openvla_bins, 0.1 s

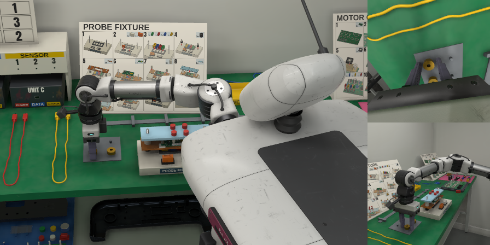R -276 86 1860, -3 80 60, -12 -59 79, 38. Camera 1205, 3 -80 -60

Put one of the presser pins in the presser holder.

128 125 126 128 128 128 89
